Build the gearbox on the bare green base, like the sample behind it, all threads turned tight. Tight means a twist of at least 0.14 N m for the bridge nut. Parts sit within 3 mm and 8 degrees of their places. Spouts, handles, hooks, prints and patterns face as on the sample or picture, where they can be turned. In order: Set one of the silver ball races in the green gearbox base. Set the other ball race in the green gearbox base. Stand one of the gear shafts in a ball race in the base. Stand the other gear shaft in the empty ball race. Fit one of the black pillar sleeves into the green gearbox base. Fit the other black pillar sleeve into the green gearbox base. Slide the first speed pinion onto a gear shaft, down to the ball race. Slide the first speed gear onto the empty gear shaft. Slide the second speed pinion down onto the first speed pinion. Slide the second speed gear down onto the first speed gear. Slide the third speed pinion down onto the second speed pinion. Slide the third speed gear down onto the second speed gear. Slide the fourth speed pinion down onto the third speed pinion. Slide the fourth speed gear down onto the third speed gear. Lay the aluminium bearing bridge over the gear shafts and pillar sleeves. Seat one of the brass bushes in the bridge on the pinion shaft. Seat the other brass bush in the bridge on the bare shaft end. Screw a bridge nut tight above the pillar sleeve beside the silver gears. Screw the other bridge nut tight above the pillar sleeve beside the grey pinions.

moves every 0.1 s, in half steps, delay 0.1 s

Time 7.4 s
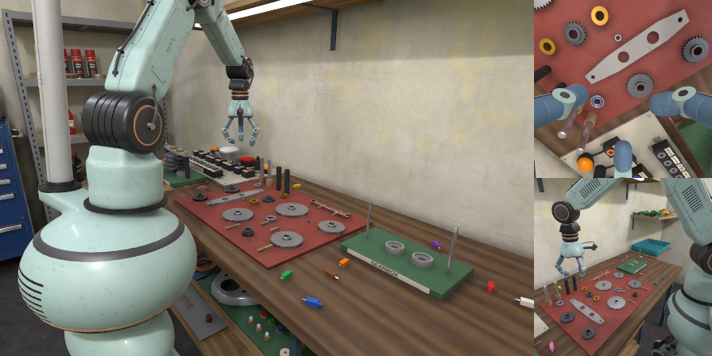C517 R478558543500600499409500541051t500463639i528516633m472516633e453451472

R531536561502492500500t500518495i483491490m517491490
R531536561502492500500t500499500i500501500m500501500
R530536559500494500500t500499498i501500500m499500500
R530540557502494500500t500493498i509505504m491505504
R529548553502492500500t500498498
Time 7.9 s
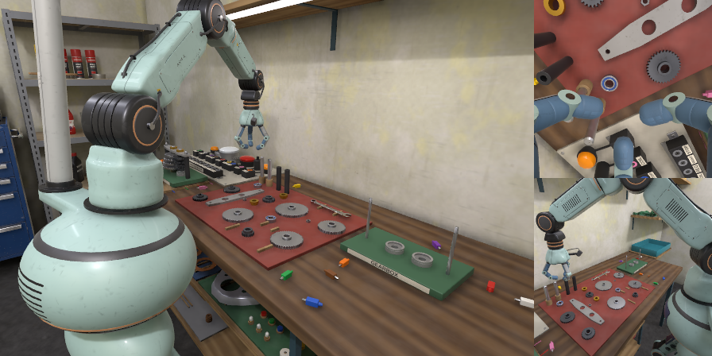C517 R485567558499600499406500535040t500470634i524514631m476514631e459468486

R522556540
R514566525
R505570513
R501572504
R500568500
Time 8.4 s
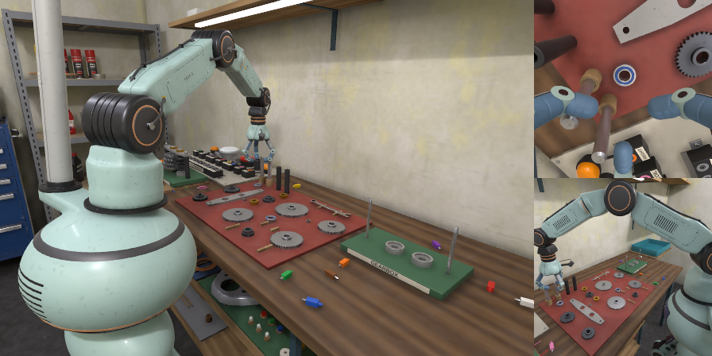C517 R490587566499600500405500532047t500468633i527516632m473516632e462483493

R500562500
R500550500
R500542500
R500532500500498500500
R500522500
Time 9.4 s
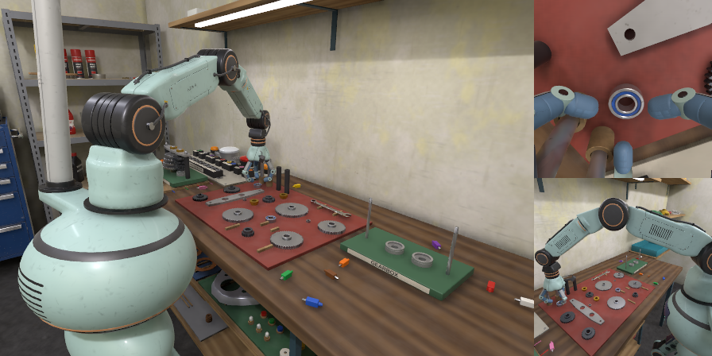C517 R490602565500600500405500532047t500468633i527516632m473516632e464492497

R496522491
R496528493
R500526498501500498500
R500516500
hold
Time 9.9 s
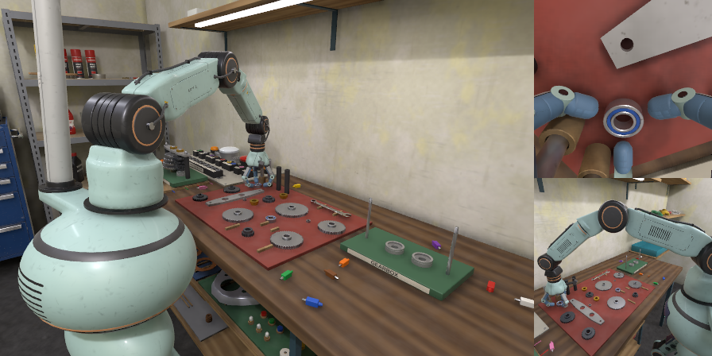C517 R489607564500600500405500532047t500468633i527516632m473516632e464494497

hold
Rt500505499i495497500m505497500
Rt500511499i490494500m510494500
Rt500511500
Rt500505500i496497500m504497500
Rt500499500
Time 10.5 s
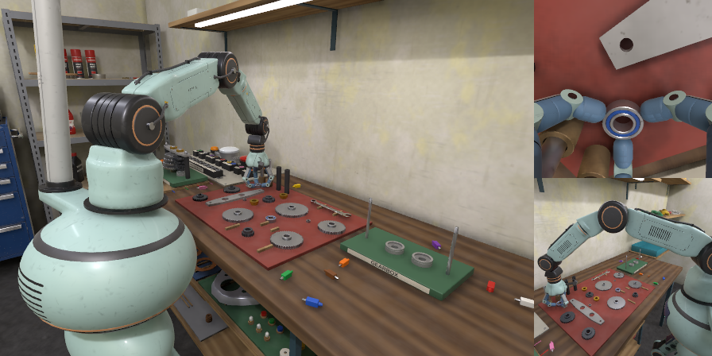C517 R489607564501600500405500532031t500477633i521512633m480512633e464494497

Rt500502497i494497496m505497496
Rt500506496i489494493m510494493
Rt500509495i487493492m513493492
Rm512494493
Ri489493493m511494494
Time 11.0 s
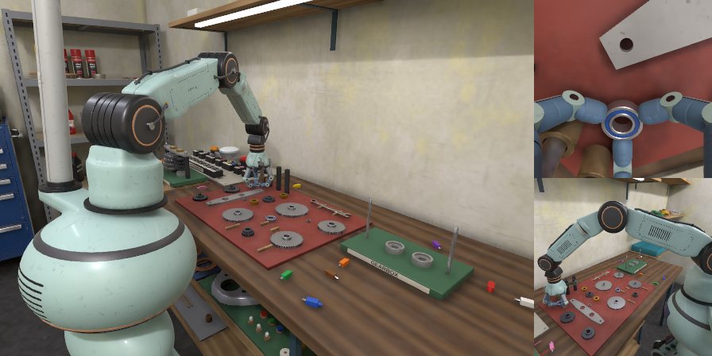C517 R489607564501600500405500532029t500477632i519511632m481511631e464494497

hold
hold
R500482500
R500464498
R500444498
R500428500
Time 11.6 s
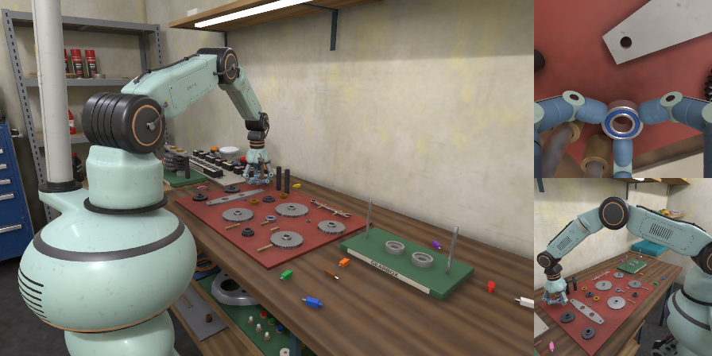C517 R489600564501600501405500532029t500477632i520511632m481511631e463489496

R500410500
R500398500
R503394495498502500500
R509404486498504500500
R529430456500510500500
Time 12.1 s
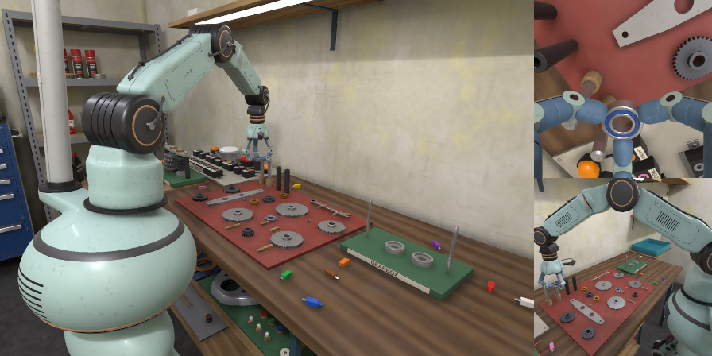C517 R490574563501600500406501533029t500477632i520511632m481511631e461473489

R547462427500516502500
R558482414499518502500
R561492412498518500500
R561498412500518500500
R559498410500518500500
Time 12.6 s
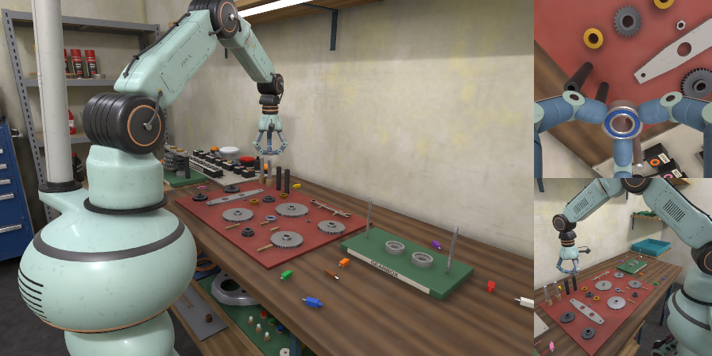C517 R505568541500600501412499548029t500477632i520511632m481511631e467460475

R559496410498518499500
R559496412498516499500
R559498412498516500500
R559498412498518500500
R561496410500518500500
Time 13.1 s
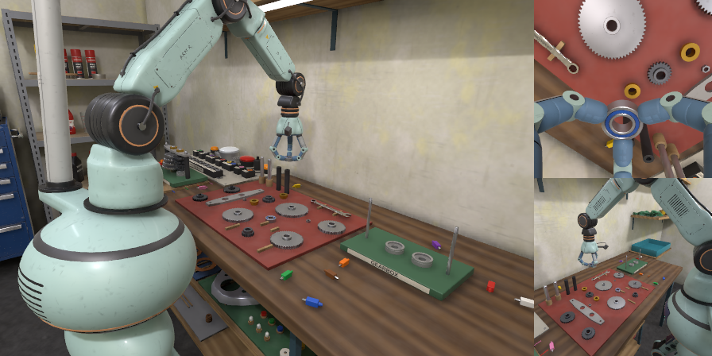C517 R523567514500600500422500563029t500477632i520511632m481511631e473454463

R559496410500518500500
R559496410498518499500i489492493m510494494
R559496412498518499500
R558498414500518500500
R559498412500518500500
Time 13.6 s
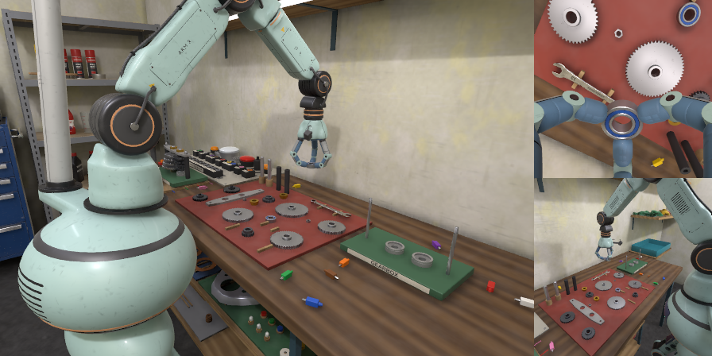C517 R540566489500600501434499576029t500477632i520511632m481511631e480451452

R559496410498516499500
R561496410498518499500
R559498412500518500500
R560498414500518500500
R559496412498518500500
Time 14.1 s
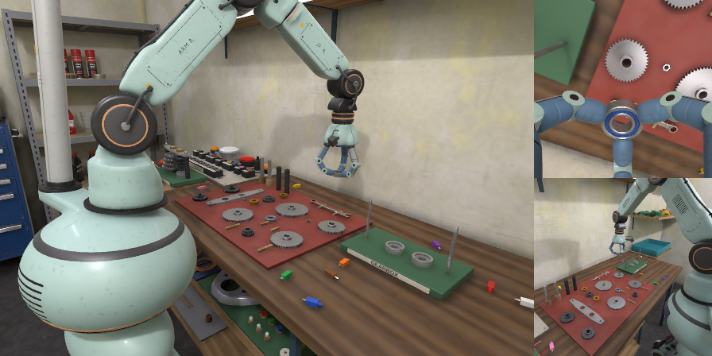C517 R557566465500600501448499586029t500477632i520511632m481511631e488453442

R559496412498518499500
R559496410500518498500
R559496410500516498500
R559498412500516500500
R559496412498518500500
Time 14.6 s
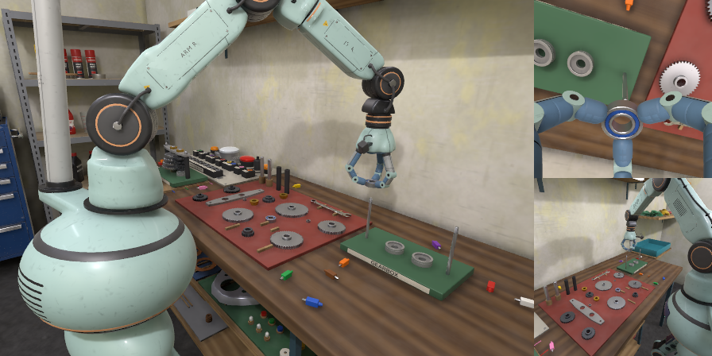C517 R573565440500600501463499593029t500477632i520511632m481511631e497458431

R559496412498518500500
R556498417500518498500
R550498424500518498500
R541498439500518498500
R530498454500518500500t500509495i489492493m509494495
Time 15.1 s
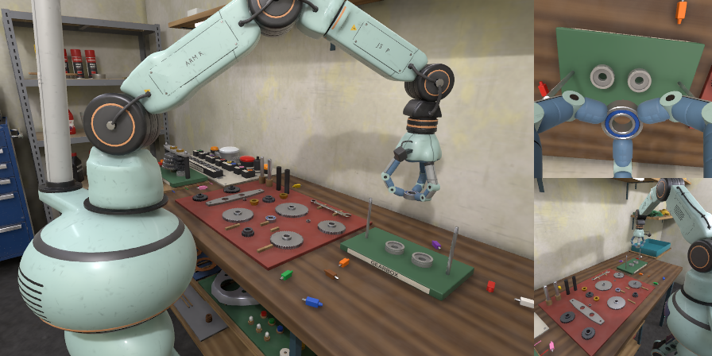C517 R587564420500600500479500598029t500477632i520511632m481511631e505467421

R521498468500516500500
R512500483498510499500
hold
hold
hold
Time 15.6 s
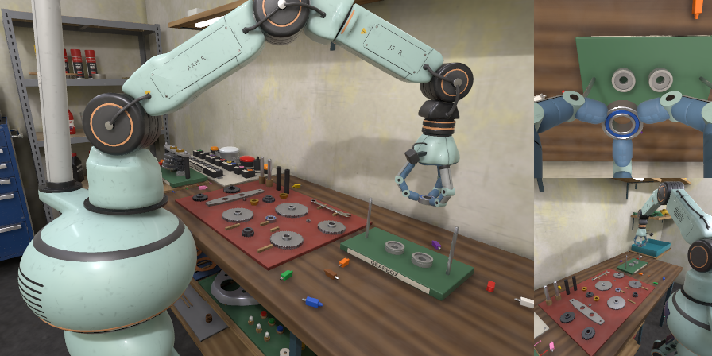C517 R589564417500600500486501599029t500477632i520511632m481510632e507469418

R512514509
R525532519
R527560520
R522580515
R512590507502500500500
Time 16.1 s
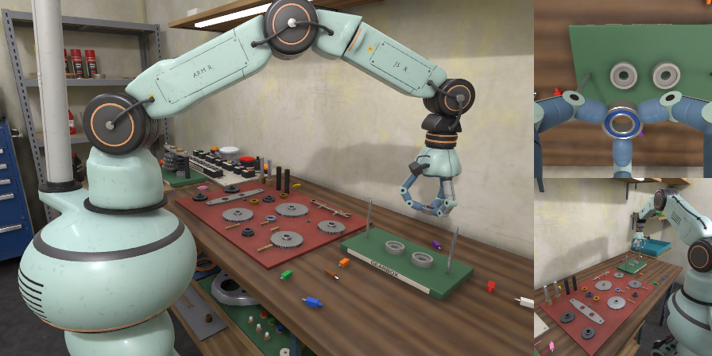C517 R594579421500600499485501599029t500477632i520511632m481510632e513480420

R505588503
R500574500
R500550500
R500524500
R498508500
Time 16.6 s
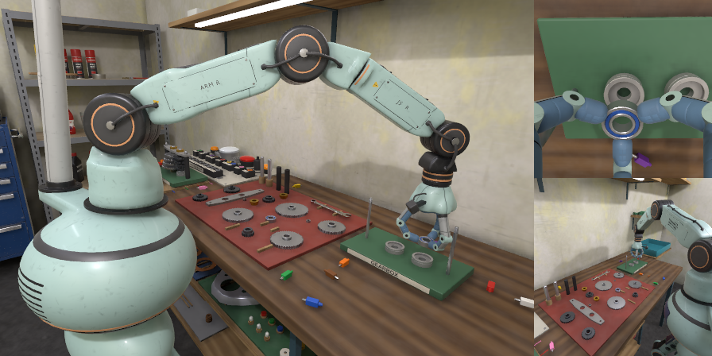C517 R594593421500600500486500599029t500477632i520511632m481510632e517489420

hold
hold
R500516500
R500532502
R500536502
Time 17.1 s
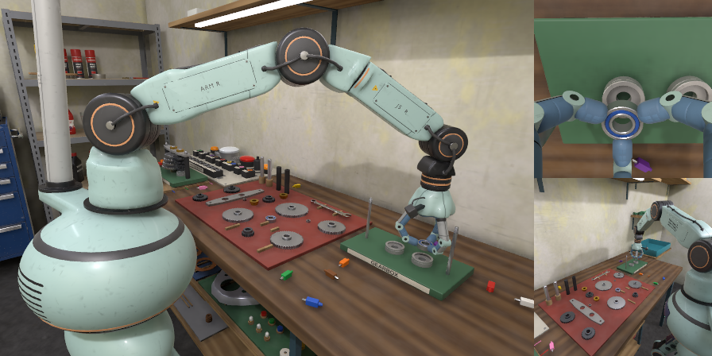C517 R594597421500600500486500599029t500477632i520511632m481510632e518491420

R500528500
R500522500
R498518500
hold
hold
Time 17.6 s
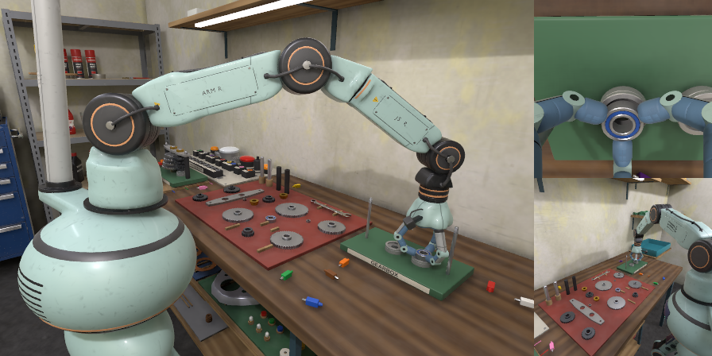C517 R594601421501600500486500599029t500477631i520511632m481511631e519494420

R500500500
R498492500
hold
hold
R498502500
R500506500
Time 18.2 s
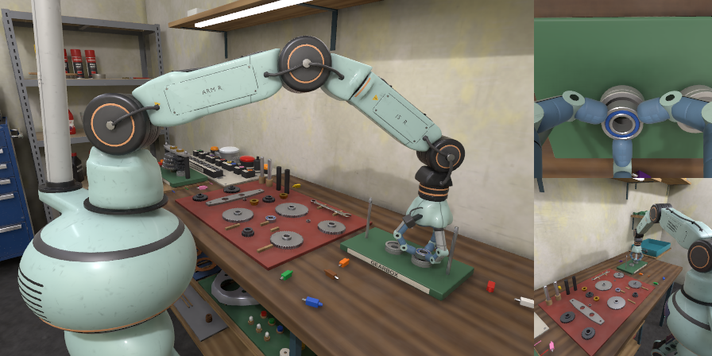C517 R594600421500600500486500599029t500477632i520511632m481510632e518493420

R500510500
R500510500
hold
hold
R500500500
R500492498
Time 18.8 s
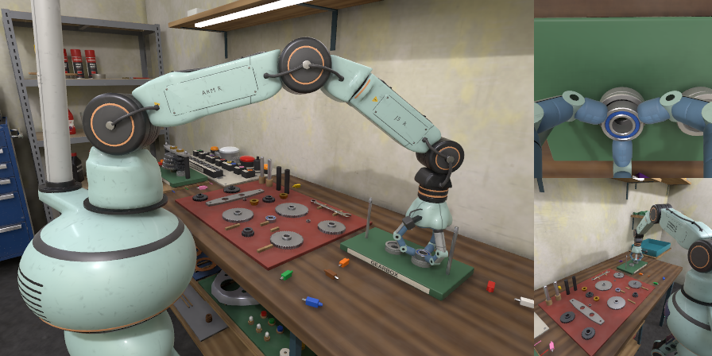C517 R594601421500600500486500599029t500477631i520511632m481510632e519493420

R500492498
hold
R500502500
R500508500
R500510500
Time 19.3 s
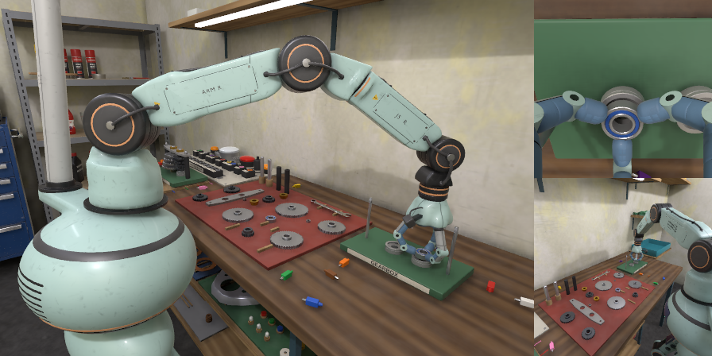C517 R594601421500600500486500599029t500477631i520511632m481510632e519493420

R500510500
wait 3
R500504500t500504498i495496497m505497498
R500502500t500500501i499500500m501500500
R500500500t500498500i502501500m498501500
R500498500t500497500i503501500m497502500
R500486500
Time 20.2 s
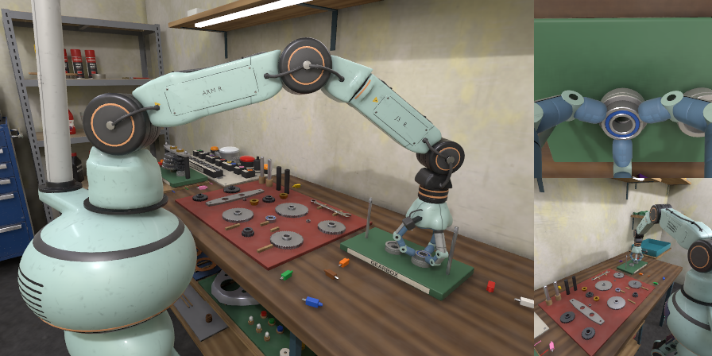C517 R594601421500600500486500599033t500475632i522512632m479512632e519494420

R500474500
R500480500i501501500m499501500
R500492500m499501500
Rt500499501i501501501
hold
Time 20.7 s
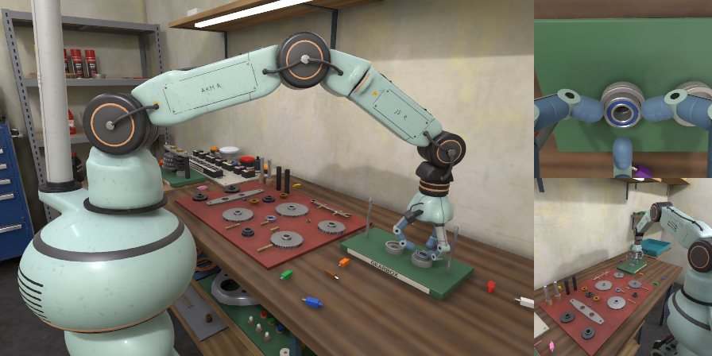C517 R594598421500600500486500599038t500473632i524513633m477513632e518491420

Rt500506501i495498501m505498501
Rt500512500i489495500m510495500
Rt500512500i489494500m510494500
Rt500501499i496498498m504498498
Rt500509493i485491488m515491489
Rt500501500i498499500m502499500
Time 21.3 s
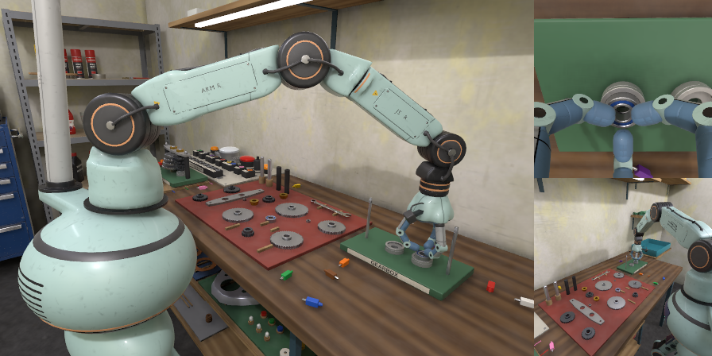C517 R594598421500600500486500599017t500482632i514508632m486508632e518491420

hold
Rt500498502i501501503m499501503
Rt500510494i486492490m514492490
Rt500500501i500500501m499500501
Rt500499502i504503503m496502503
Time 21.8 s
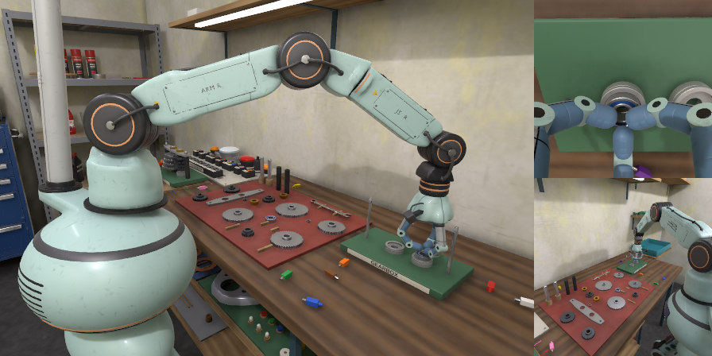C517 R594598421500600500486500599000t500490629i506502628m493503629e518491420

Rt500496504i506505504
R500502500
R500510500
R500518500
R500522500
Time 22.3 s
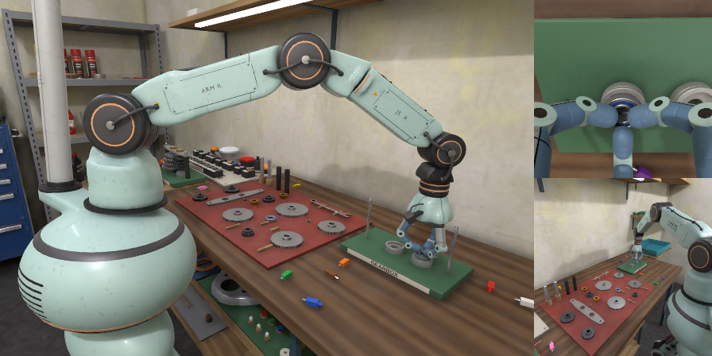C517 R594599421500600500486500599011t500486632i512507632m488507632e518492420

R500526500500498502500
R500530500
R500538500i501501502
R498538500
Rt500501501i497498500m503498500
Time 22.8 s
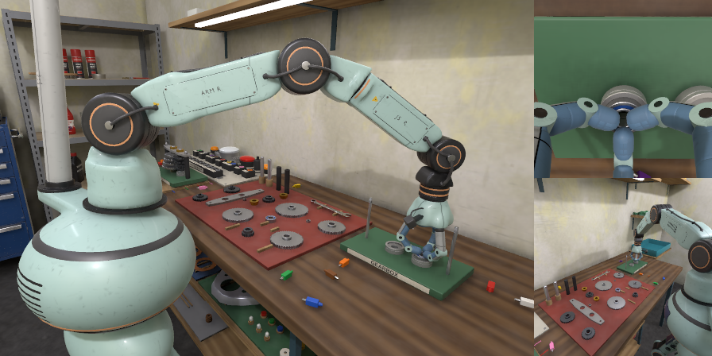C517 R594601421501600500485500599008t500488629i510506629m490507629e519494420

R498536500t500506498i492495496m508494495
Rt500510495i487492491m514491490
R496530501m511493492
R496514501t500500501i496499498m504497498
R496496501t500487505i510507504m490505504
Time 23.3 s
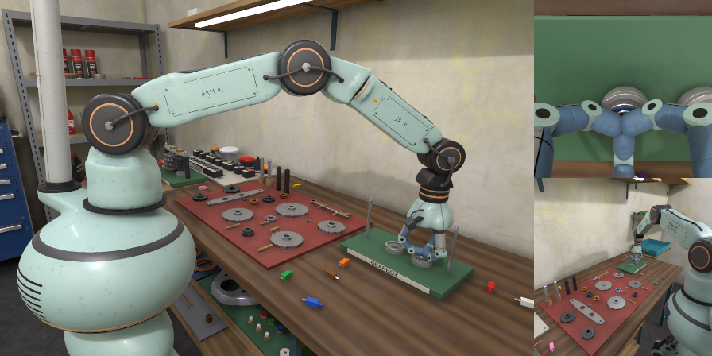C517 R594601421500600500485500599000t500492626i507502626m494504626e519495420

R496480501t500478506i519513506m480511506
R498464500t500476506i520513506m480511505
R500446500t500486503
R500430500t500495500m494503501
R500414500t500500501
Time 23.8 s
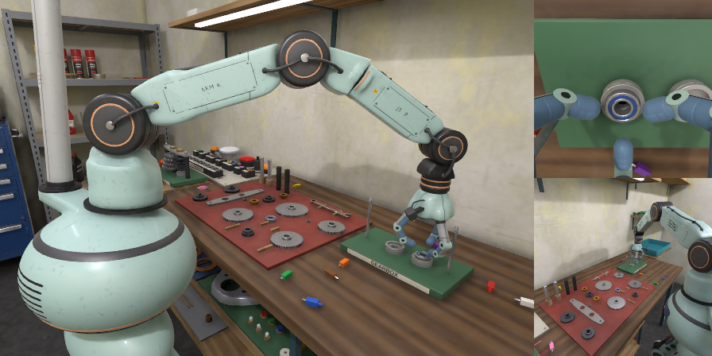C517 R594592421500600500485500599045t500468633i526515632m474515632e516487420

R496404501t500501500
R482406510500498500500
R466420522500494500500
R441452539498488500500
R422480553499482502500
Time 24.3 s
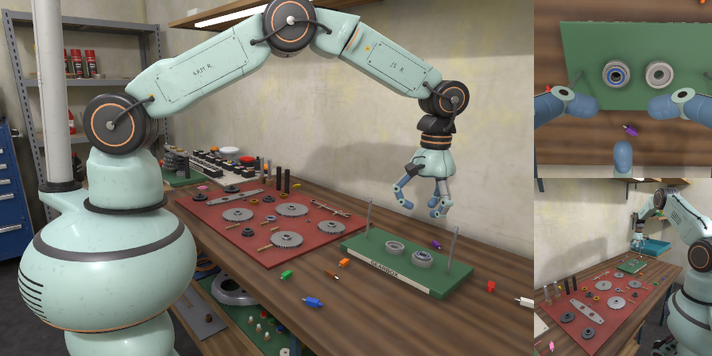C517 R587568426500600500480500598046t500468633i527516632m473515632e507469423

R413494559500482502500
R413500559500482502500
R415502557500482502500
R415502557500482500500
R413502559500482500500
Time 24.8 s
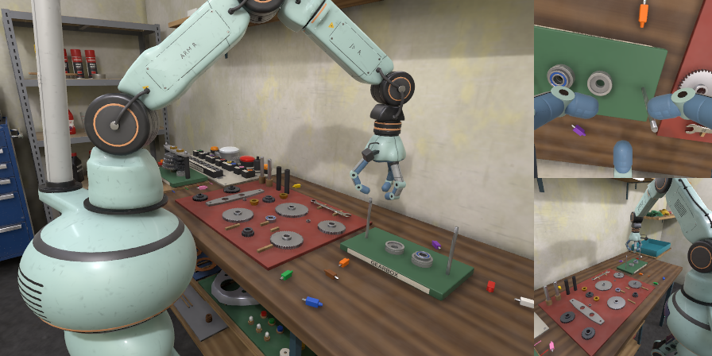C517 R565568440500600500465500594046t500468633i527516632m473515632e492454431

R413506558500482502500
R417518557500482502500
R419528556500482502500
R420538554500482502500
R424546553500482502500
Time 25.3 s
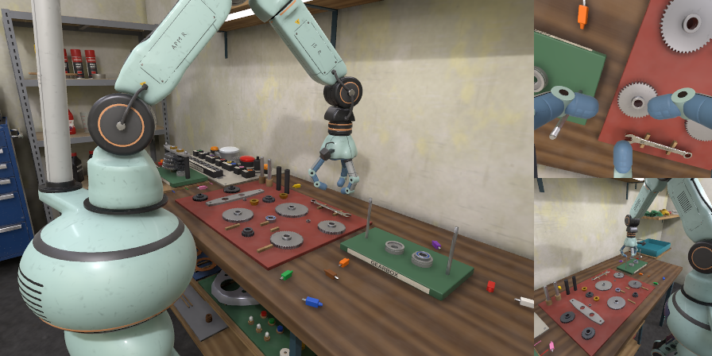C517 R540573457500600500448500585046t500468633i527516632m473515632e482447438

R424550553500482502500
R424550551500482500500
R424550551500482500500
R424548551500482502500
R426548552502482501500
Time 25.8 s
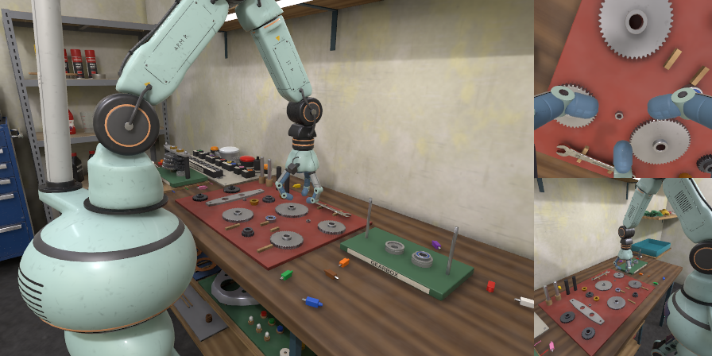C517 R519587472500600499434501575046t500468633i527516632m473515632e479449449

R429546550502482500500
R438544541500482500500
R452540532500484502500
R468536520500484502500
R482530512502482500500
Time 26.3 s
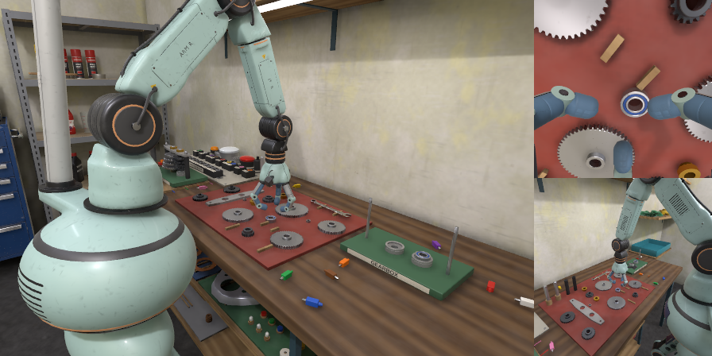C517 R504599481500600499422500563046t500468633i527516632m473515632e478455460

R493516506
hold
hold
hold
R502512501
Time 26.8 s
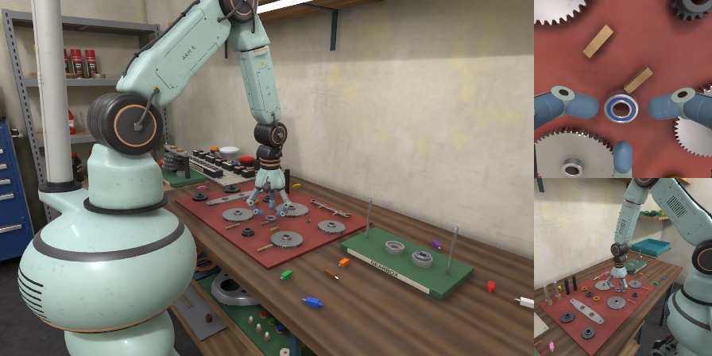C517 R503601482500600500420500559046t500468633i527516632m473515632e478456461

R503524503
R503528503
R502524500
R500514498
R500506500
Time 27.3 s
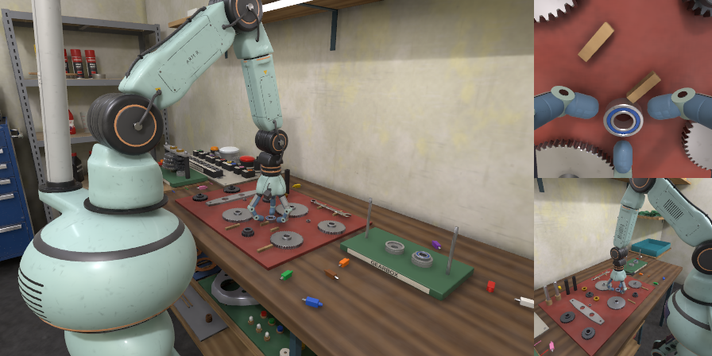C517 R503606483500600500420500560046t500468633i527516632m473515632e481461464

hold
R500500500
Rt500505499i495497500m505497500
Rt500511499i490494500m509495500
hold
Rt500505500i496498500m504498500
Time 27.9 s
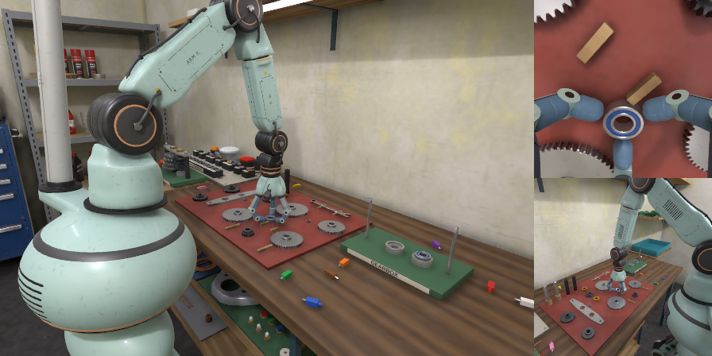C517 R503607483500600500420500560031t500477633i521512633m479512633e482461464

Rt500499500i498499499m502499499
Rt500503498i493496496m507496496
Rt500507495i489493492m511493492
Rt500508495i487493492m513493492
Ri488494493m512494493
hold
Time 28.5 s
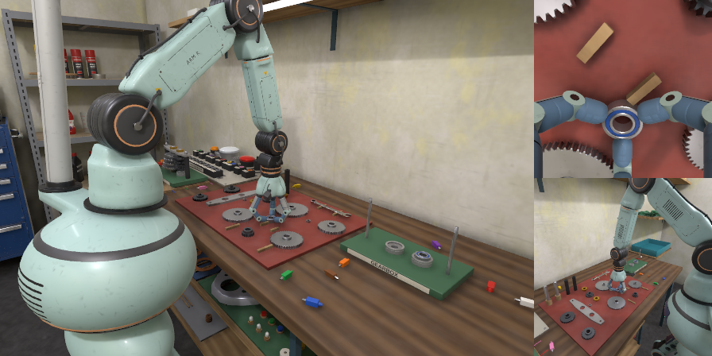C517 R503607483500600500420500560029t500477632i520511632m480511631e482461464

hold
R500482500
R501464498
R512448491500506500500
R527438483500514502500
